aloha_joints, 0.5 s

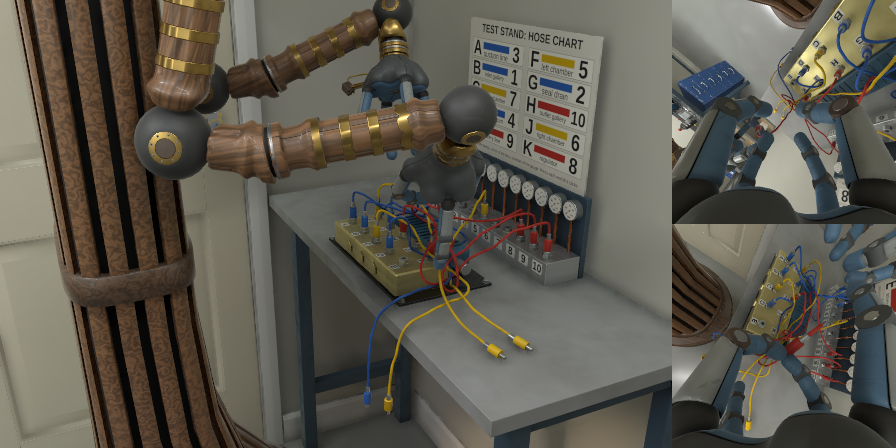R joints 12 -21 12 121 50 -102 2, 393 -198 1052, 19 68 -71, 96 -27 0, 0, tips 0 -9 161, 115 0 177, 0 9 161, -115 0 177. L joints -20 -2 3 117 37 -113 -65, 418 -32 1107, -22 -51 -83, 8 84 -54, 52, tips 0 36 179, 36 0 179, 0 -36 179, -36 0 179. Torso joints 678. Camera -202 -1204 1485, 35 86 -38, 92 -39 -3
[-0.357, -0.037, 0.046, 2.041, 0.650, -1.976, -1.136, 0.27, 0.000, 0.036, 0.179, 0.036, 0.000, 0.179, 0.000, -0.036, 0.179, -0.036, 0.000, 0.179, 0.211, -0.372, 0.218, 2.105, 0.877, -1.776, 0.027, 0.00, 0.000, -0.009, 0.161, 0.115, 0.000, 0.177, 0.000, 0.009, 0.161, -0.115, 0.000, 0.177, 0.678]

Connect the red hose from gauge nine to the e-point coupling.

[-0.317, -0.027, 0.071, 2.037, 0.825, -1.960, -0.892, 0.27, 0.000, 0.036, 0.178, 0.036, 0.000, 0.179, 0.000, -0.036, 0.179, -0.036, 0.000, 0.179, 0.211, -0.372, 0.218, 2.105, 0.878, -1.777, 0.027, 0.00, 0.000, 0.007, 0.146, 0.115, 0.000, 0.177, 0.000, -0.016, 0.137, -0.115, 0.000, 0.178, 0.678]
